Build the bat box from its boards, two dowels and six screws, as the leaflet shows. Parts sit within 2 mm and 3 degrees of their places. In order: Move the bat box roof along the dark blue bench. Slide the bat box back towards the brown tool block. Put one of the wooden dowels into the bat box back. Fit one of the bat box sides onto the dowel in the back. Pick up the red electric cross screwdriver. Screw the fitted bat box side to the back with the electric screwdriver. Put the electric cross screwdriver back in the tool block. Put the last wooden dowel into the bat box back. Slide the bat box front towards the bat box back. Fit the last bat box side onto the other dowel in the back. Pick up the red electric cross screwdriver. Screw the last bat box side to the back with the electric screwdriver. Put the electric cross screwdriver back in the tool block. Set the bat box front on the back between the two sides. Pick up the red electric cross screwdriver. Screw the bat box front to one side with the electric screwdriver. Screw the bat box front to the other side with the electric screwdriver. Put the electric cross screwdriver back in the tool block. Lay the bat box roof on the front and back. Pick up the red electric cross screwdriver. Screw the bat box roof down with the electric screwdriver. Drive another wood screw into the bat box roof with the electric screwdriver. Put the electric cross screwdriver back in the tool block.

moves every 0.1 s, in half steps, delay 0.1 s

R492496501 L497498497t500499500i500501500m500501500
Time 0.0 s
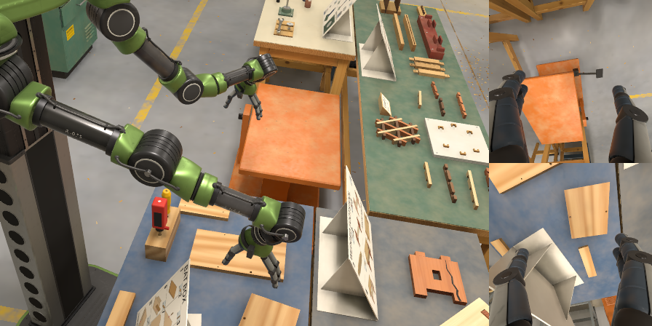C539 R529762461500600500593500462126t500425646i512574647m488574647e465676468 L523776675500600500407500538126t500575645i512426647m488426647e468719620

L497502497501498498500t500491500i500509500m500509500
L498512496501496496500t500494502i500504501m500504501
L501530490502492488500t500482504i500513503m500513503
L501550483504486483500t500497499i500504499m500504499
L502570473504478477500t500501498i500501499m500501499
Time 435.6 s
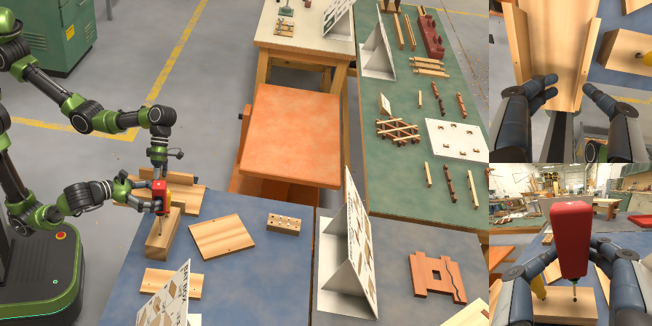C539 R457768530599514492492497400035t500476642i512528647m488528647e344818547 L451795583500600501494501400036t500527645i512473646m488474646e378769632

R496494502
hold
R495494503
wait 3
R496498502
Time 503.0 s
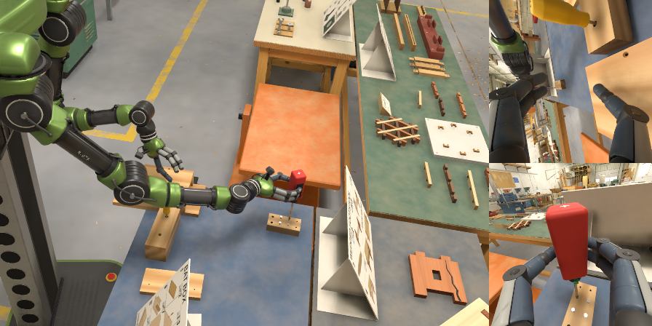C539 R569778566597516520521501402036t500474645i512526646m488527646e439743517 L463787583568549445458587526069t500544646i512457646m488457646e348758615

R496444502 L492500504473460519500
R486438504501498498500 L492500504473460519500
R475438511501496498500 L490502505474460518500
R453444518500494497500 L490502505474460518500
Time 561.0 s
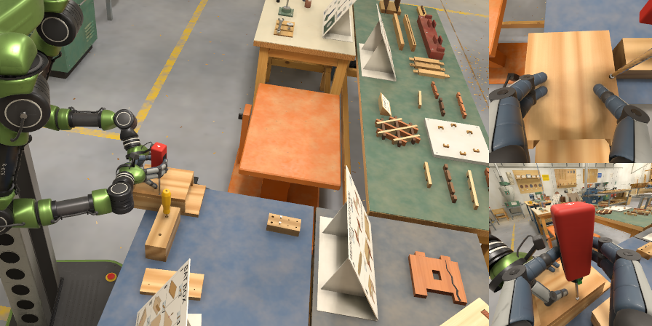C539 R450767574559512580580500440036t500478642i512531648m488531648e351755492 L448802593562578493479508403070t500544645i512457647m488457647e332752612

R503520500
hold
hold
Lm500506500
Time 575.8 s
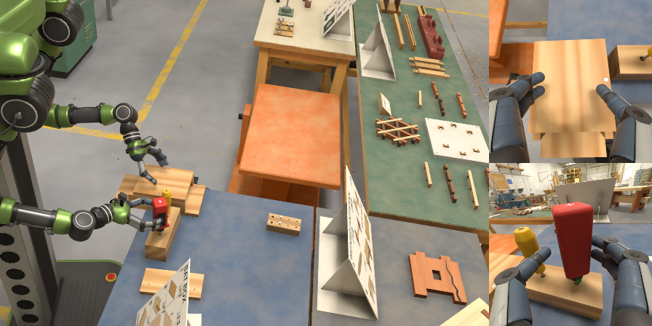C539 R455786531598515514514501401060t500461645i512538647m488538647e325741497 L448796593561579493479508403078t500549645i512454647m488453647e332752612

R448492493
R444492492
R453492494
R464494496
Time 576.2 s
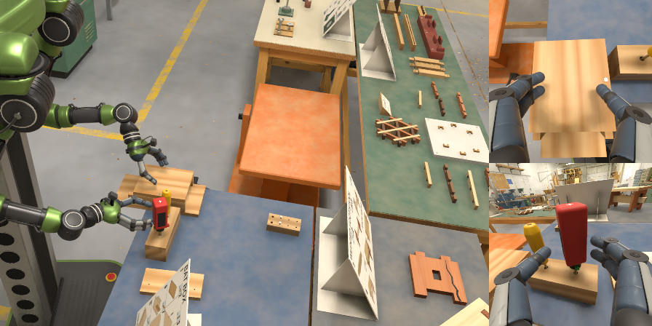C539 R447785529598515514514501401060t500461645i512538647m488538647e319736498 L448796593561579493479508403078t500549645i512454647m488453647e332752612

hold
R491498498
hold
hold
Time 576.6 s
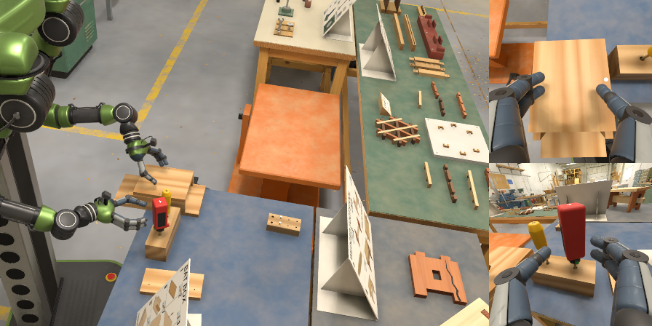C539 R444784529598514514514501401060t500461645i512538647m488538647e317734499 L448796593561579493479508403078t500549645i512454647m488453647e332752612

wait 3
B497502498
B490509491
B479518482
B469528473
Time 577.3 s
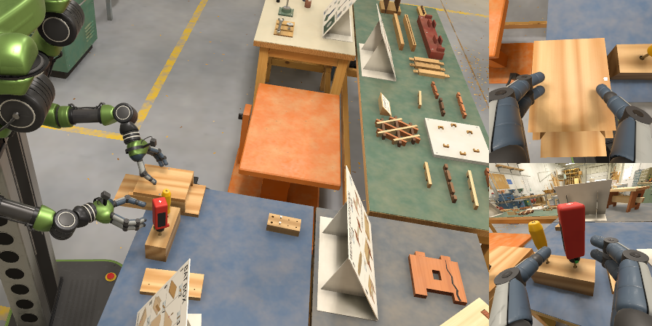C539 R442785529598515512512501401060t500461645i512538647m488538647e312734504 L447796593561579493477508403078t500549645i512454647m488453647e329752616

B460536466
B455541461
B453543458
B454543459
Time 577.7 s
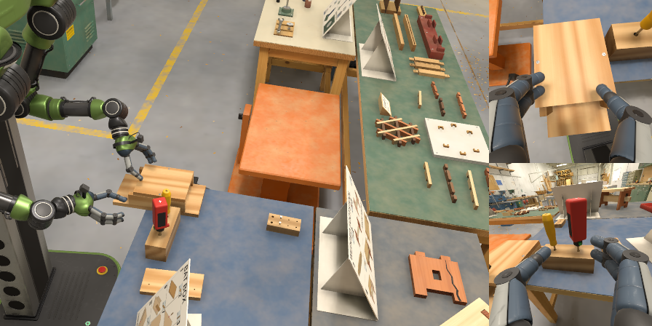C539 R420784535599514502502501400060t500461645i512538647m488538647e288734523 L431796599560579486468508406078t500549645i512454647m488453647e317752633

B458540462
B464533468
B472525475
B482515484
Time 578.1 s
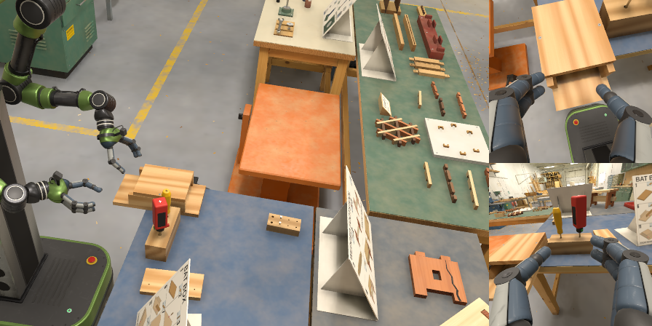C539 R400784544599514492492500400060t500461645i512538647m488538647e269734543 L418796606559578480458508409078t500549645i512454647m488453647e308752650

hold
hold
hold
hold
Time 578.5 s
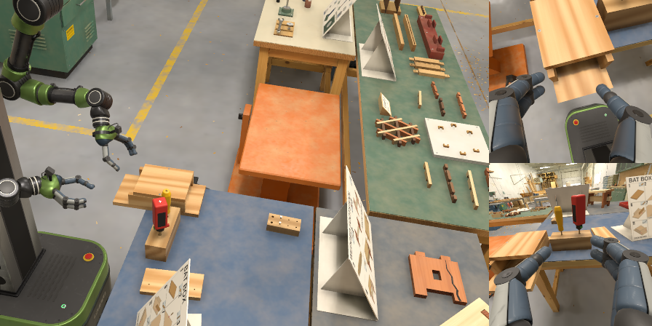C539 R397784544598514490490501401060t500461645i512538647m488538647e267734546 L416796606558579479457508410078t500549645i512454647m488453647e307752652

hold
hold
hold
hold
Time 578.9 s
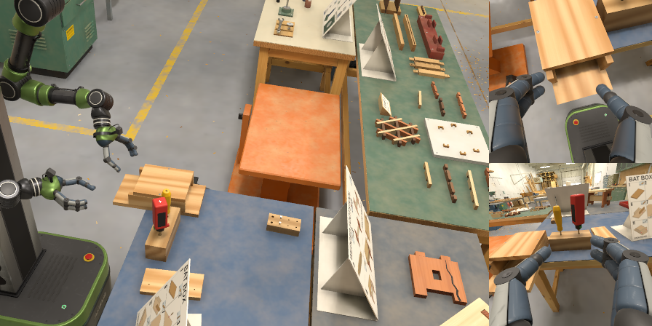C539 R397784544598514490490501401060t500461645i512538647m488538647e266734545 L416796606558579479457508410078t500549645i512454647m488453647e307752652

hold
R511496499t500498501i500502500m500501500
R523488498501498498500t500490501i500510500m500510500
R547472500502496494500t500482500i500518500m500518500
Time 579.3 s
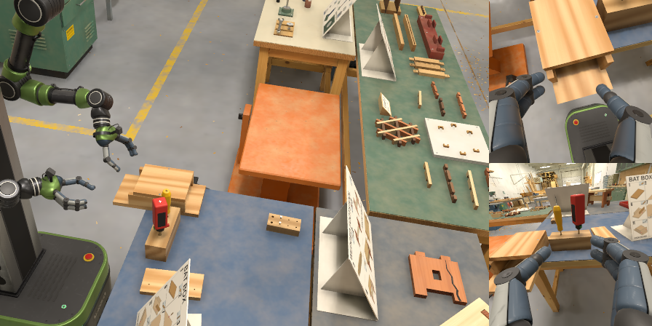C539 R397784544598514490490501400062t500460646i512539647m488539647e267735544 L416796606558579479457508410078t500549645i512454647m488453647e307752652

R571458500502494491500t500477500i500523500m500523500
R594442504502490488500
R610432504502486488500
R620424504501482490500m500503499
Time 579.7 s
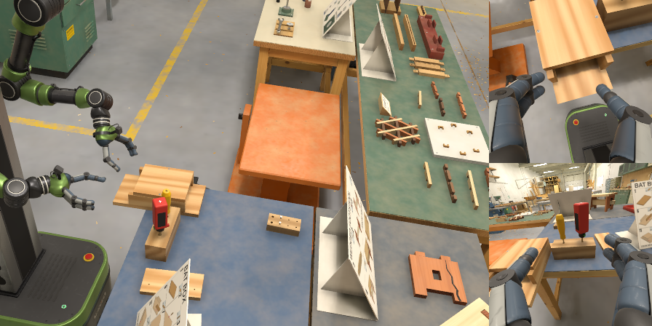C539 R409777545599510494494502400108t500437646i512562647m488562647e275742543 L416796606558579479457508410078t500549645i512454647m488453647e307752652

R624424503498480493500
R627428495493478499500
R629436487489478507500
R631450472487482515500
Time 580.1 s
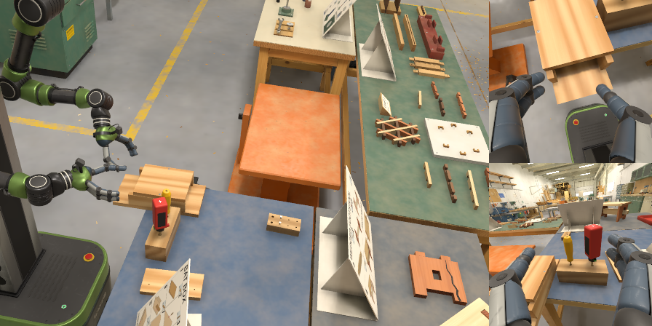C539 R429765545600506505505501400111t500435646i512563647m488563647e293753542 L416796606558579479457508410078t500549645i512454647m488453647e307752652

R631462457486486522500
R629478441487494531500
R625490430487500537500
R620502421492506540500
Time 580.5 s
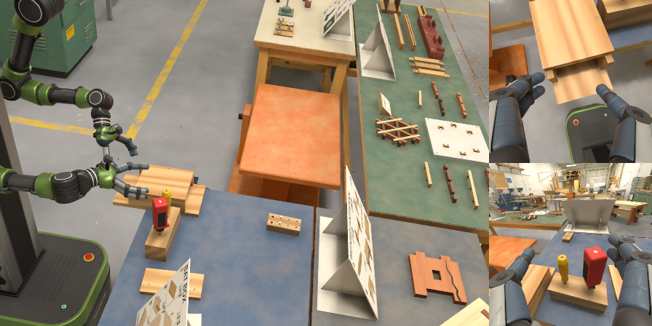C539 R450760539597519512513495401111t500435646i512563647m488564646e319761537 L416796606558579479457508410078t500549645i512454647m488453647e307752652

R615510417495512543500
R609518414499516544500
R602524416501518545500
R591534420504520545500
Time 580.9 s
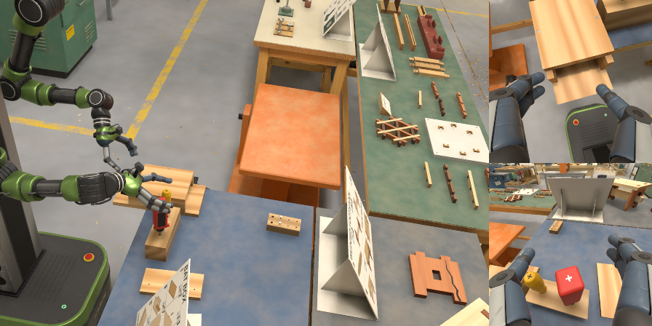C539 R469762526591541506509495401111t500435646i512563647m488564646e344761530 L416796606558579479457508410078t500549645i512454647m488453647e307752652

R582542425505520546500
R564554431507518548500
R549564436505516549500
R526576441505514549500
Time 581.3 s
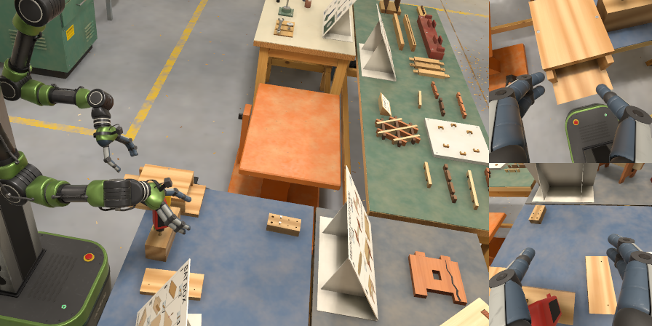C539 R482771513577563499499499400111t500435646i512563647m488564646e362756523 L416796606558579479457508410078t500549645i512454647m488453647e307752652

R510584445503512549500
R487590447503508549500
R469594450503506549500
R448596450504504551500
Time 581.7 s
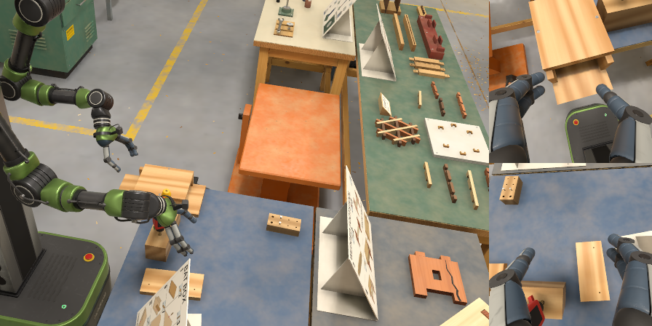C539 R483785504557582496493500400111t500435646i512563647m488564646e371752518 L416796606558579479457508410078t500549645i512454647m488453647e307752652

R434596454504502551500
R426594458504498548500
R425590462503498542500
R434582470503498534500
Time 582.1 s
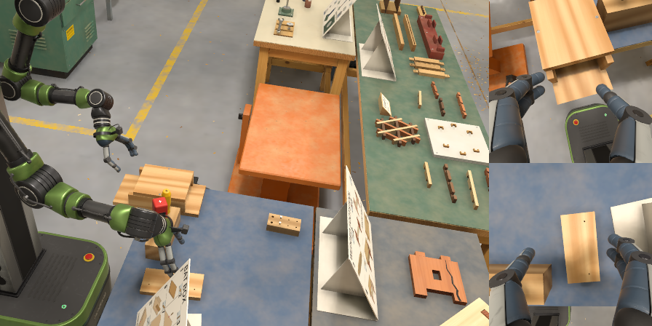C539 R473801497533595498493500400111t500435646i512563647m488564646e375749515 L416796606558579479457508410078t500549645i512454647m488453647e307752652

R449570480502498525500
R469552490
R484536497
hold
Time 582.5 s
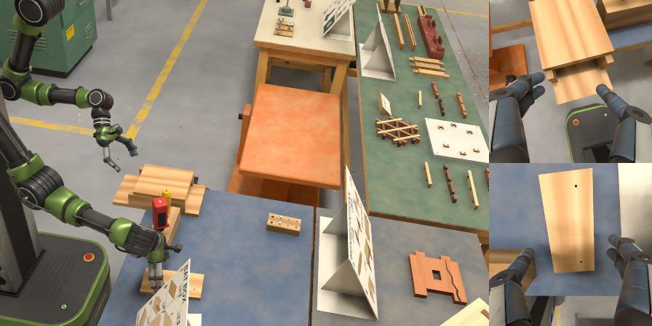C539 R465813493519598499494500400111t500435646i512563647m488564646e376749513 L416796606558579479457508410078t500549645i512454647m488453647e307752652

R497508500
hold
hold
hold
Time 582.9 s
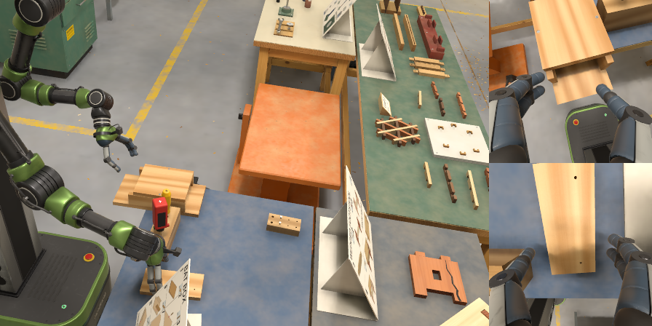C539 R465815493519598499494500400111t500435646i512563647m488564646e376748513 L416796606558579479457508410078t500549645i512454647m488453647e307752652

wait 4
R497496503
hold
hold
hold
R497508500
R496520502
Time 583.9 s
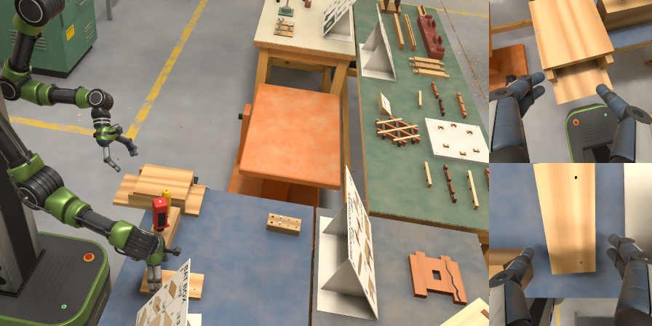C539 R465814493519598499494500400111t500435646i512563647m488564646e375749513 L416796606558579479457508410078t500549645i512454647m488453647e307752652

R494534500
R495542503
R496538502
R496528502
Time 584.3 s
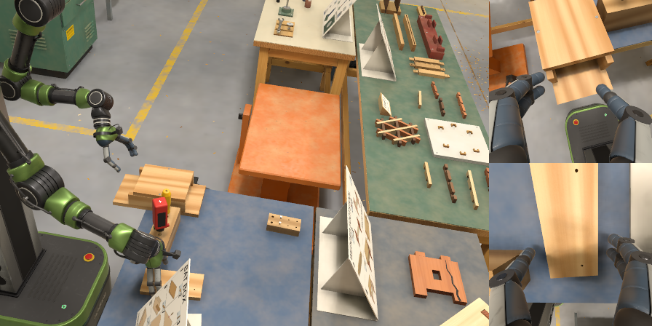C539 R464820493519598499494500400111t500435646i512563647m488564646e376748513 L416796606558579479457508410078t500549645i512454647m488453647e307752652

hold
R497506500
hold
hold
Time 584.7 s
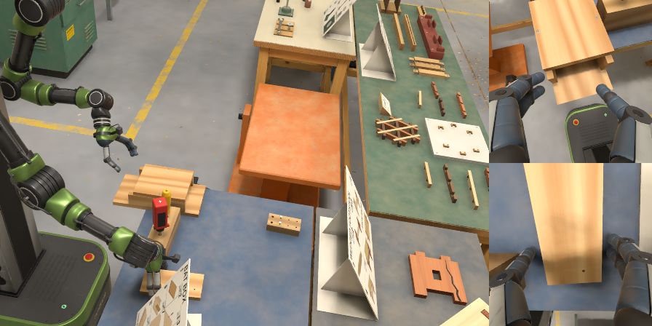C539 R464823493519598499494500400111t500435646i512563647m488564646e376748513 L416796606558579479457508410078t500549645i512454647m488453647e307752652

hold
Rt500503499i500496499m500495500
hold
Rt500504500i500496500m500495500
Rt500505500i500494500m500494500
Rt500505500i500494500m500494500
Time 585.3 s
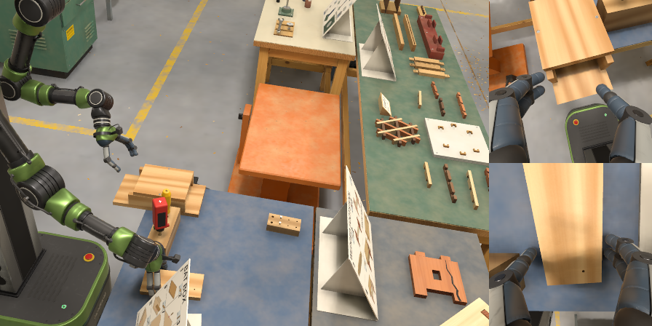C539 R464823493519598499494500400102t500439646i512559646m488558646e376748513 L416796606558579479457508410078t500549645i512454647m488453647e307752652

Rt500505500i500495500m500494500
Rt500505500i500494500m500494500
Rt500505500i500494500m500494500
Rt500505500i500494500m500500501
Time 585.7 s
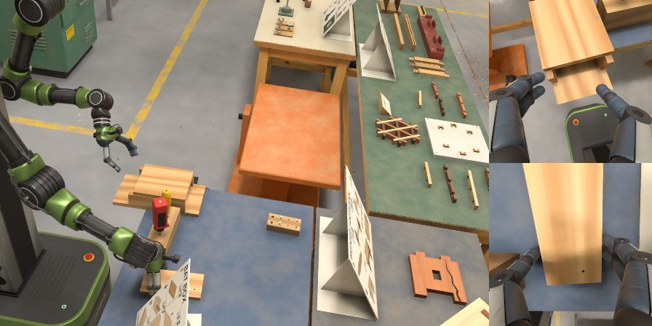C539 R464823493519598499494500400089t500445645i512552646m488552646e376748513 L416796606558579479457508410078t500549645i512454647m488453647e307752652

Rt500507501m500495501
R499498502t500522499i500484500m500483500
Rt500536495i500472498m500471497
Rt500539493i500468497m500467496
R499498502500500500500t500540492i500465496m500465495
hold
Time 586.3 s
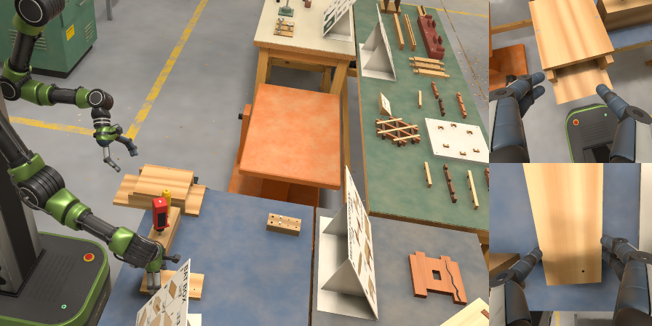C539 R464823493519598499494500400084t500450645i512551646m488551647e376748513 L416796606558579479457508410078t500549645i512454647m488453647e307752652

hold
R499492502t500539493 L504498501500502497500t500491500i500508500m500507500
R499482502 L516496500501506493500t500488500i500512500m500511500
R502464501 L536494501503512487500t500488500i500512500m500511500
R507448501501500496500 L554490501507518480500t500488500i500512500m500512500
R522428505503502490500 L572486501509524474500t500497500i500503500m500503500
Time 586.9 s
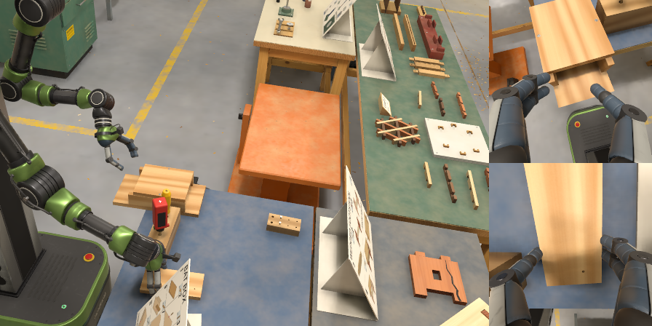C539 R464820493519598499494500400084t500450645i512551646m488551647e376748513 L419795606561576478454511412055t500536645i512465647m488463647e310754650

R539416510507504485500 L582482502512530468500t500485497i500512498m500512498
R560408519512506476500 L590480503511532465500t500498500i500502500m500502500
R576406528517508470500 L590478505513534463500t500486497i500511498m500512498
R583406544521510466500 L589478507514534465500t500503501i500499500m500501500
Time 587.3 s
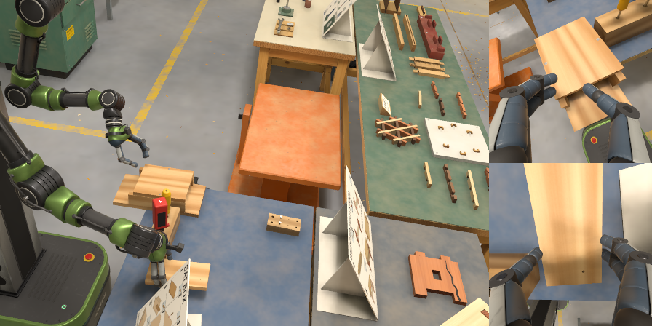C539 R471807495527596502492505400084t500450645i512551646m488551647e376748513 L433793606569567471443525422037t500527645i512473646m488471646e321758646

R586406557525510464500 L586476507516534466500
R578412574530510465500 L583476507517534467500i500496501m500497501
R570418588533510468500 L580476508516534469500
R557426603535508472500 L577476508516536469500
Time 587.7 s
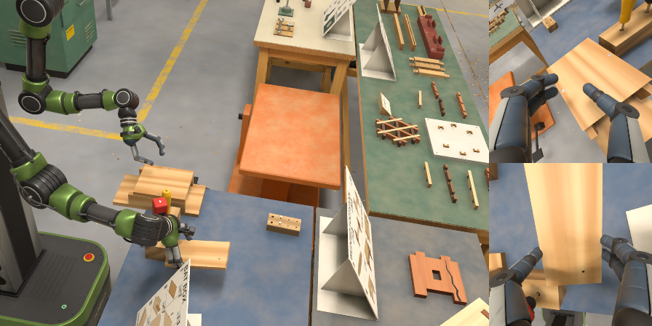C539 R485792505545588514489521403084t500450645i512551646m488551647e378747514 L448789607574556463436543437038t500529645i512473646m488473646e333761644

R548434614536508476500 L576474509516536469500
R537442623537510479500 L574472508517536470500
R529448630537510481500 L572472508517536470500
R520452635537512484500 L570474507519536471500
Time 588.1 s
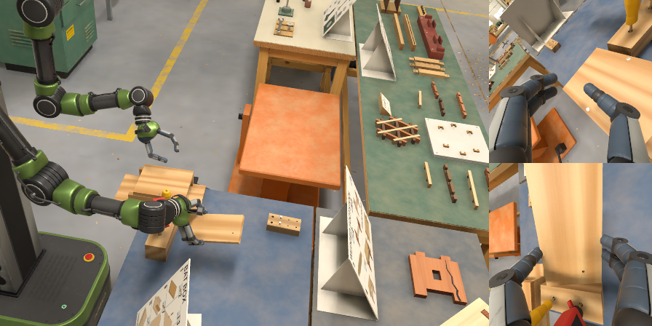C539 R494782524557577527488541410084t500450645i512551646m488551647e377749520 L460785608574547452434559455039t500529645i512472646m488472647e347762643

R514452635537512484500 L569474506519538471500
R506454636537516484500 L567474504520538473500
R498452635535518483500 L564472502519538474500
R486452635533520483500 L562472501519538474500
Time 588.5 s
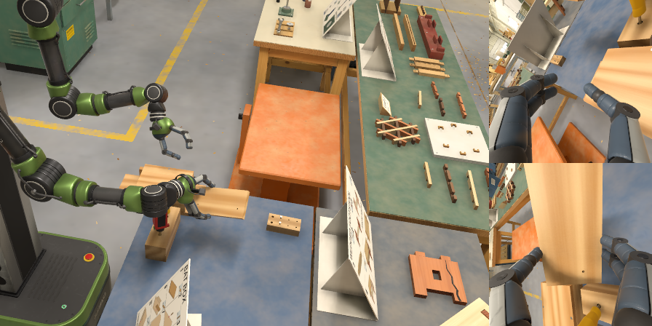C539 R496774546565566537485559421084t500450645i512551646m488551647e371753527 L472781608570541441437573476039t500529645i512472646m488472647e360761643

R474452633533520483500 L560472501518540476500
R457462628533520486500 L558470499518540476500
R442474621532520487500 L558470497518540476500
R431492606529516493500 L555468494518540476500
